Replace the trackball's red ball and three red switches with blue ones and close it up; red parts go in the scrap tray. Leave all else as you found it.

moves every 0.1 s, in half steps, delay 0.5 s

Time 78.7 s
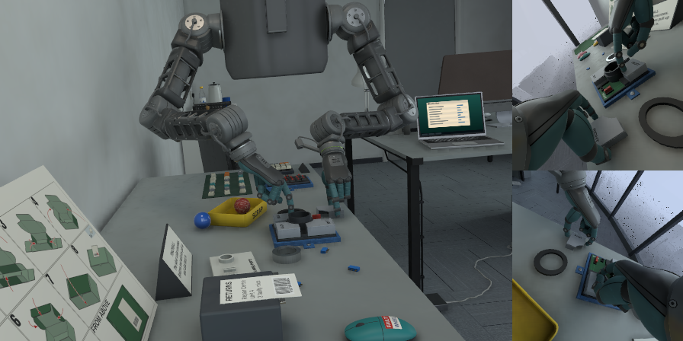C512 R501585526483598505596518479000t533578594i529610621m505540564r490538559e432532598 L545595549500600499495501600039t515490625i515416626m506456567r490458559e612546635

L474454457
L458474434
L452490429
Ri495505498 L459496436
Ri495502499 L473498453
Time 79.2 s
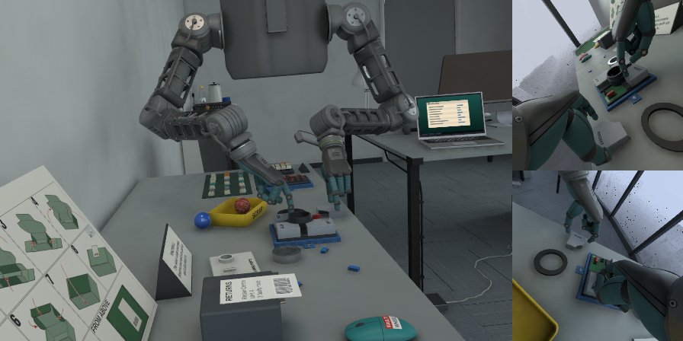C512 R501585526483598505596518479000t533578594i529610621m505540564r490538559e432532598 L544589548500600499495501600038t515490625i515417625m506457574r490459565e612546634

Ri495502498 L483498468500500500500
Ri495499499 L493500486
Ri495501499 L499500496
Ri496502499 L503502501
Ri497502499
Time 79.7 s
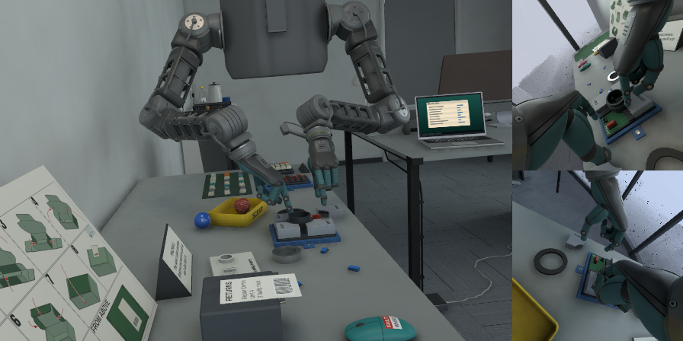C512 R500586526482598505596518479000t533578594i528612622m505540564r490538559e432532598 L534582533500600500495500600038t515490625i515417625m506457574r490459566e600545620

hold
hold
Ri497501500
Ri498503499
hold
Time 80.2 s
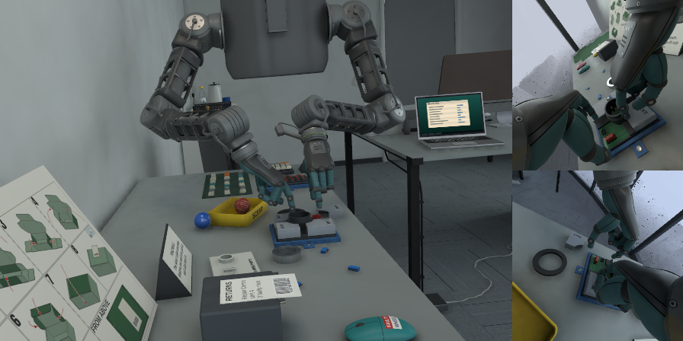C512 R501586526482598505596519479000t533578594i527611621m505540564r490538559e433532598 L531582529500600500495500600038t515490625i515417625m506457574r490459566e596544616

Ri498502500
Ri498502500
hold
Ri498500501 L502502503
L501502504
Ri497499501
Ri497499501
Ri497499501
Ri497498501
L501504502t500496500i500505500
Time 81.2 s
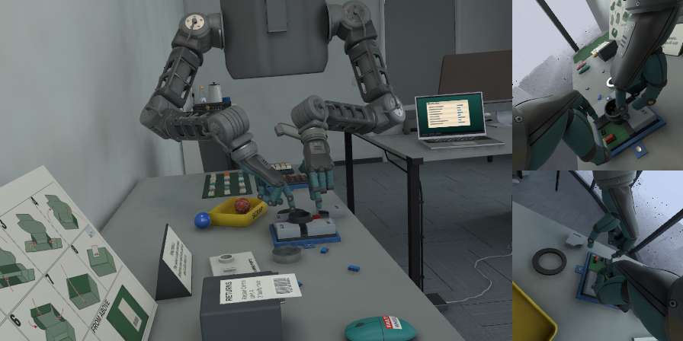C512 R501586526481598505596519478000t533578594i529612620m505540564r490538559e433532598 L531582529500600500495500600038t515490625i515417625m506457574r490459566e596544616

L501508502
L499512503t500496500i500505500
L499512503t500496500i500505500
L502512503i500505500
Ri497498502 L502514503t500497500i500505500
L502516503t500496500i500505500
L499514503t500496500i500505500
L501514502t500495500i500505500
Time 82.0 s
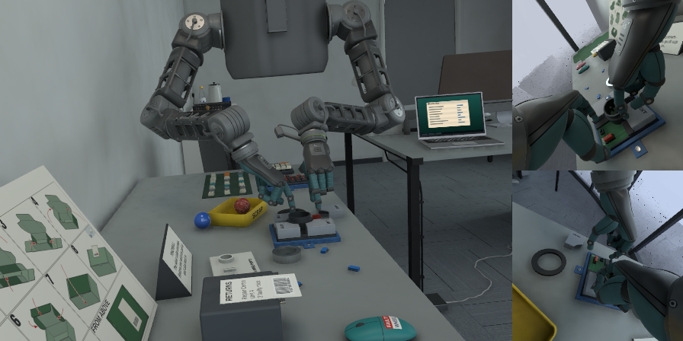C512 R501586526482598505596519478000t533578594i529611621m505540564r490538559e433532597 L531583529500600500495500600032t515486625i515421625m506457574r490459566e596544617

Ri497497501 L501514502t500495500i500506500
L502514503t500495500i500506500
L501512504t500495500i500506500
Ri497499500 L499510503t500495500i500506500
L501508502t500495500i500506500
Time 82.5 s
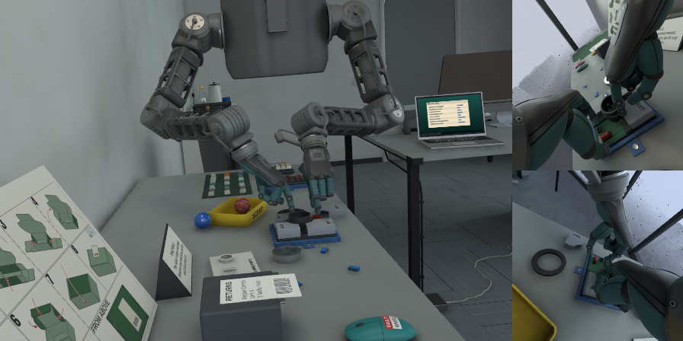C512 R501586526482598505596519478000t533578594i529610622m505540564r490538559e433532597 L531587529500600500495500600024t515481625i515428626m506457574r490459566e596545617

L501508502t500495500i501506500
L502510503t500495500i501506500
Lt500494500i501506500
Lt500494500i501506500
Lt500494500i500502500
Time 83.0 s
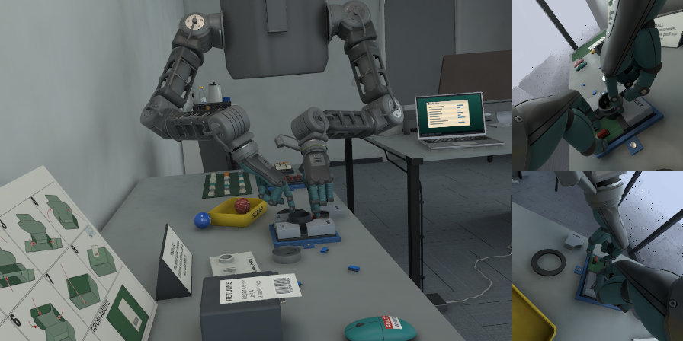C512 R501586526482598505596519478000t533578594i529610622m505540564r490538559e433532597 L530590529500600500495500600012t515474625i515437626m506457574r490459566e595545618

Ri497498501 Lt500494500i500501499
Lt500494500i500500499
Lt500495498i501508497
R494528509i497497502 Lt501489496i502515495m500500498r500500498
Lt502482492i504522491m500500497r500500497
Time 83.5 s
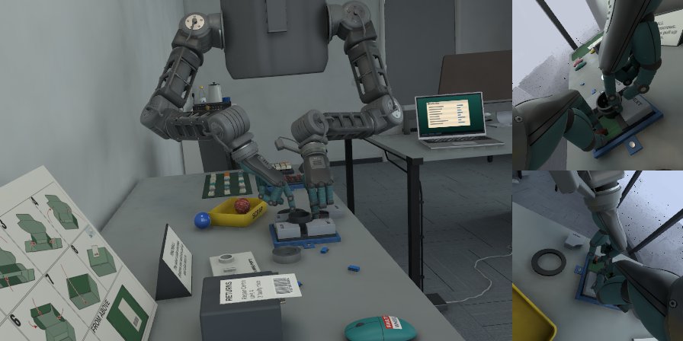C512 R501586526482598505596519478000t533578594i529610621m505540564r490538559e433532597 L530591529500600499495501600001t515466625i516444626m506457574r490459566e595545618

Lt502479491m500500497
Lm500500497r500500497
L501500504t502480492m500500497r500500497
L501496504t502481493i504522491m500500497
L501492504t502482493m500500497r500500497
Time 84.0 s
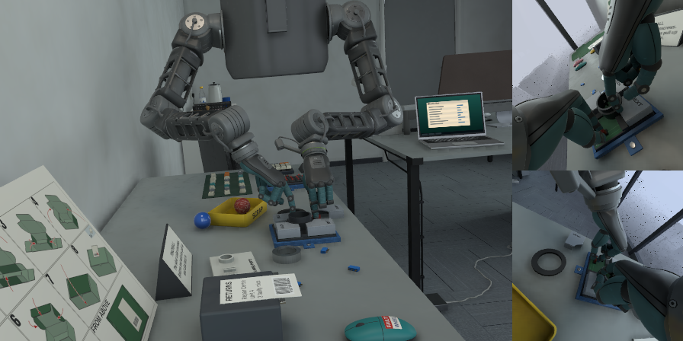C512 R501586526482598505596519478000t533578594i529610621m505540564r490538559e433532597 L530591529500600499495501600000t515464625i516448626m506457574r490459565e595545618

L502490503e507496493
L502492503m500500497r500499497
Li503519492m500500497
hold
Lm500499498r500499499
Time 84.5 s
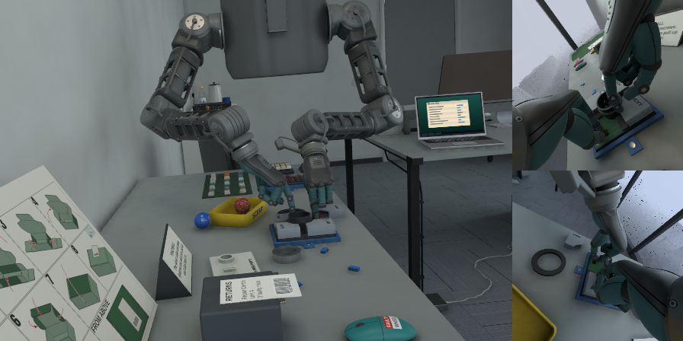C512 R501586526482598505596519478000t533578594i529610621m505540564r490538559e433532597 L530591529500600499495501600000t515462624i516447626m506457569r490459560e595545618

hold
Ri497497501
hold
L498500504t505480493m500499499r500499499
hold
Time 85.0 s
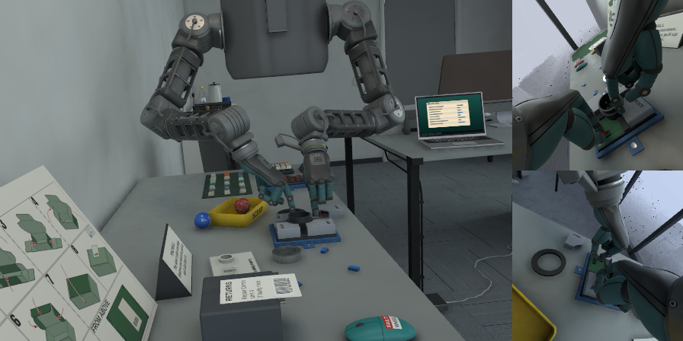C512 R501586526482598505596519478000t533578594i529610621m505540564r490538559e433532597 L531589529500600500495500600000t514464624i518449626m506457565r490458557e596545617

hold
hold
R494514509 L501484502
R492496510 L498466504500504500500t506482494i502517493
R488470508502506511500 L476456514496518501500t506483494i502516494
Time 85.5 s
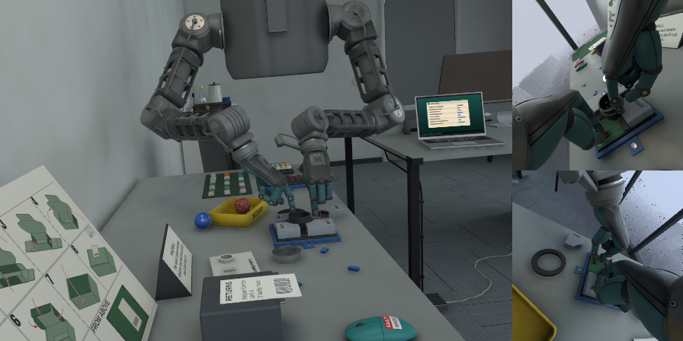C512 R501586526482598505596519478000t533578594i529610621m505540564r490538559e433532597 L530589529500600500495500600000t514463624i518449626m506455563r490457556e596545617

R480444506499514506500 L449460527491532501500t505484494i502515494
R458438506495534496500i502499500 L421476541487548502500
R436452512494554487500i503502499 L407492548485560503500t504485495
R425464517492564484500 L400504552484566506500
R425470517489564483500 L399504551486568507500e513490487
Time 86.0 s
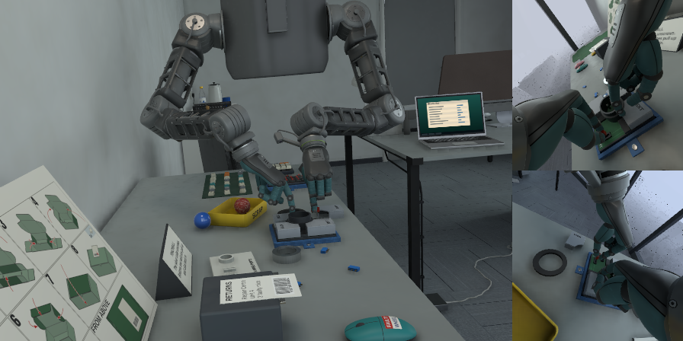C512 R501585527480598505595521478000t533578594i526611621m505540564r490538559e433532597 L530585529500600499496501600000t514463624i517448626m506455563r490457555e596544617

R431474512487560485500 L400502548485568510500i502514495e512486478
R440478511489552488500 L403502546486566512500t503485495e504482471
R455484511492540491500 L404514547487564513500e498480465
R468488507494528494500 L412528542489560512500
R483494504496514498500 L445550525494540509500
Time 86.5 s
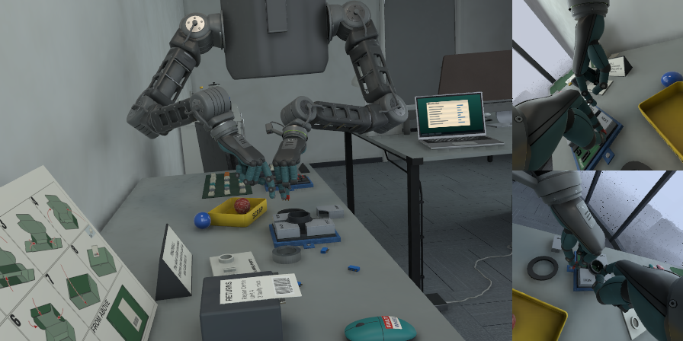C512 R489573530488599507583514446000t533578594i528609622m505540564r490538559e419532607 L510580539495599489539512591000t516463624i517447626m506455563r490457555e598544617

R496498501 L477562508
L497558502501504502500
L501540502
L502520499
hold
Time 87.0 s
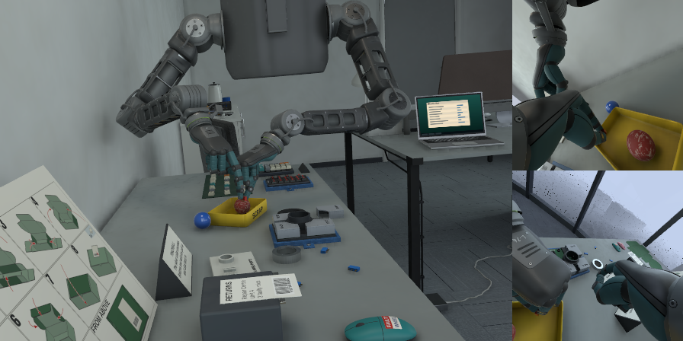C512 R476567533500600501554501416000t533578594i529609621m505540564r490538559e408532623 L485582552477596484580527553000t517463624i516447626m506455563r490457555e598540609

hold
hold
R500500500500502500500 Lt502486495
hold
L499498496
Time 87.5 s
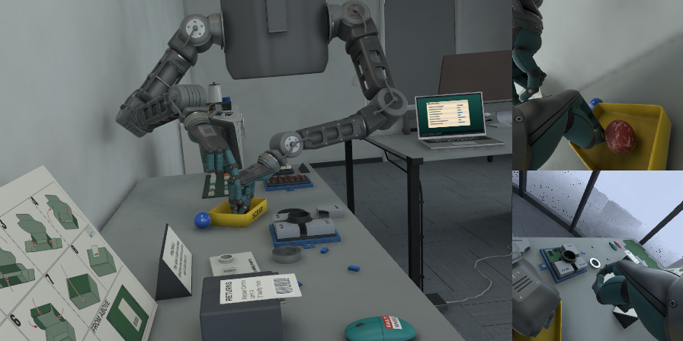C512 R475567533500600500552500415000t533578594i529609621m505540564r490538559e408532623 L482594553474596486583529547000t517463624i516447626m506455563r490457555e596540609

hold
hold
hold
R500502500
Lt501488496i502511496
Lt501496499i501504499
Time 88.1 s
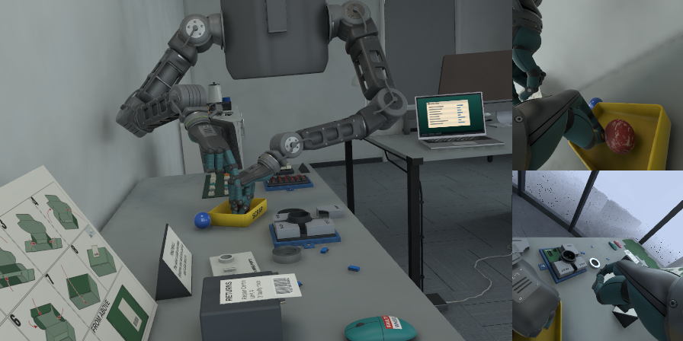C512 R475567533500600500552500414000t533578594i529609621m505540564r490538559e408532624 L482594553474596486583529547000t516464624i516448626m506455563r490457555e595540609

Lt500501500i500499500
Lt500502500i499496501
Lt500504499i499494500
Lt500508499i498485499m500501505r500502504
Li498485499m500501506r500501505
Lt499502500i499492498m500501504r500501505
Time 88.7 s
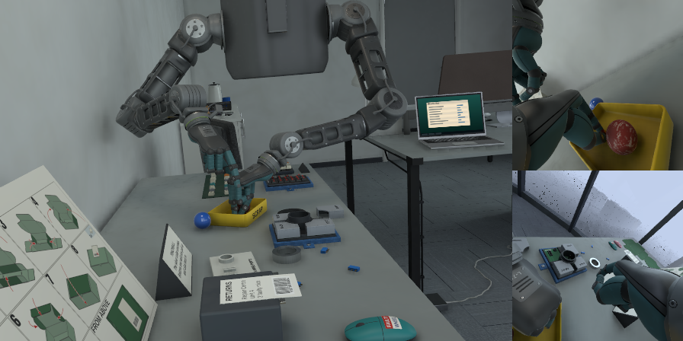C512 R475567533500600500552500414000t533578594i529609621m505540564r490538559e408532624 L482594553474596486583529547000t516465625i517448626m506455563r490457555e595540608

Lt499498501i500498500m500502505r500501506
Lt499496500i500502500m500501504
Lm500501504r500501504
Lt500498500
Lt500500501m500500502
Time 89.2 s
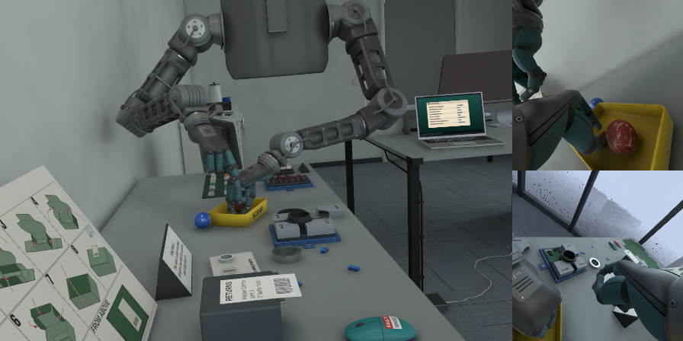C512 R475567533500600500552500414000t533578594i529609621m505540564r490538559e408532624 L482594553474596486583529547010t516472624i515438626m506456567r490458559e595540608

L500486500t500501500
L500470500m500499502r500500501
L499452498
L500440500
L500444500
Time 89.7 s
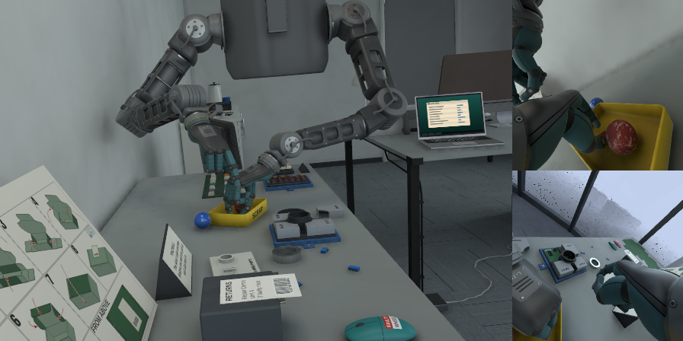C512 R475567533500600500552500414000t533578594i529609621m505540564r490538559e408532624 L482594553474596486583529547008t515469624i515436625m506457572r490459565e595540608

L502456499
L500476500
L500490500
hold
hold
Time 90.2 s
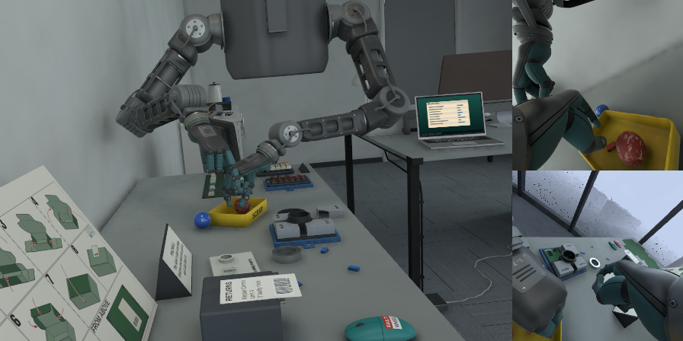C512 R475567533500600500552500414000t533578594i529609621m505540564r490538559e408532624 L482585553474596486583529547009t515470624i515436625m507457574r490459566e597538607

hold
B500500506
B500500516
B500500530
B500500542
B500500554
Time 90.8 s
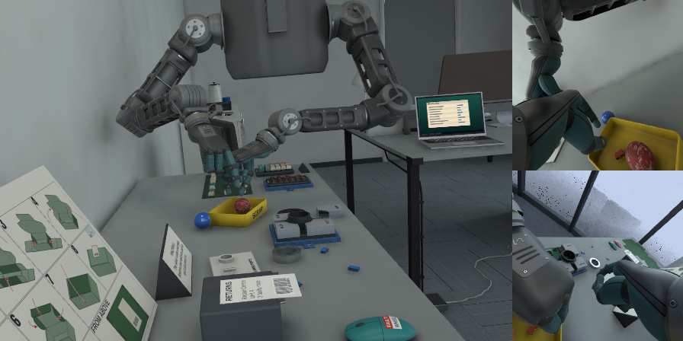C512 R475567533500600500552500414000t533578594i529609621m505540564r490538559e408532624 L482579553474596486583529547009t515470624i515436625m507456574r490459566e598537606

B500500563
B499500570
B499500576
B500501579
B500501580
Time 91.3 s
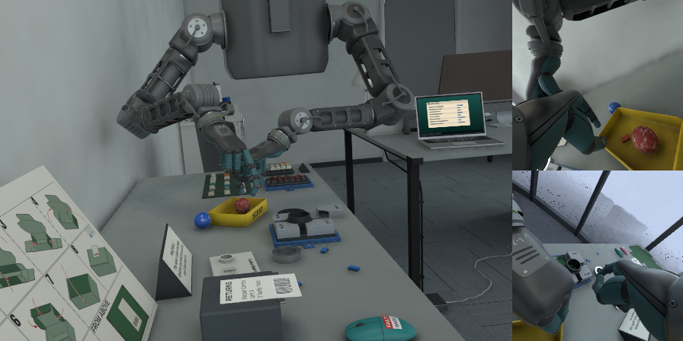C512 R488567529500600500560500420000t533578594i529609621m505540564r490538559e411532615 L492579550476596483578529555009t515470624i515436625m507456574r490459566e602537612

B500500578
B499500575
B500500569
B500500561
L500500500 B500500551
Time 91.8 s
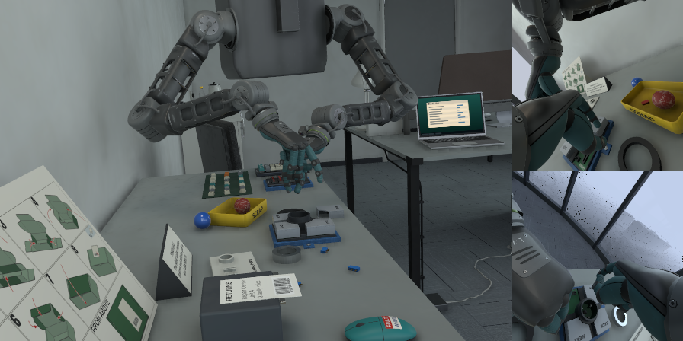C512 R523567525500600500579500438000t533578594i529609621m505540564r490538559e426532589 L523579547481596478561529573009t515470624i515436625m507456574r490459566e612537635

B500500540
B500500527
B500500514
hold
hold
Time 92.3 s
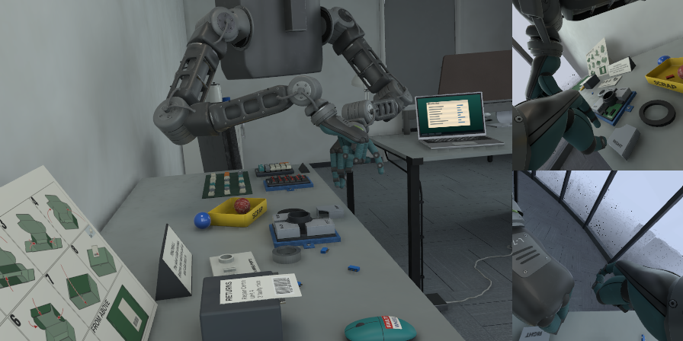C512 R557567531500600500592500460000t533578594i529609621m505540564r490538559e448532567 L551579551487596474541529586009t515470624i515436625m507456574r490459566e615537659

hold
hold
hold
Rt500498503i499500500
Rt499483517i496499501m500501502r501500501
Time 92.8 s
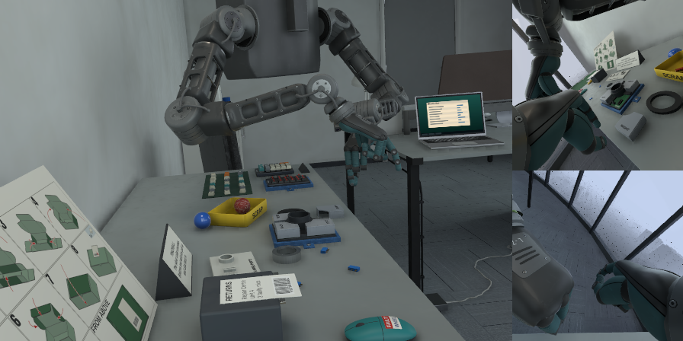C512 R566567533500600500594500466000t533578594i529609621m505540564r490538559e456532562 L558579553489596473535529589009t515470624i515436625m507456574r490459566e615537668

Rt493450532i491498502m501501505r501501503
Rt488423527i489497502m501503508r500501505
Rt486433514i491497502m501502507r500502506
Rt488453498i495497501m500502505
Rt493478495m500501503r500501503
hold
Rt499498499i500499500
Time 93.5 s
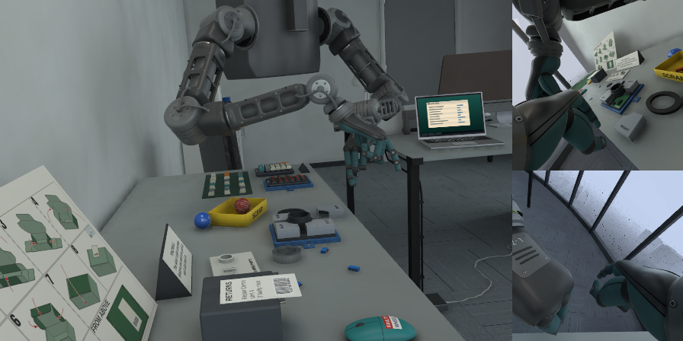C512 R566567533500600500594500466000t532562611i525609622m506541566r490538560e456532562 L558579553489596473535529589009t515470624i515436625m507456574r490459566e615537668

R496502491t499515501i499489502
R492508477500504500500t499517498
R483514453500506500500t500515496i500485496
R474522433500508500500t500511489i500489493
R469526415500510500500t501511485i500488486
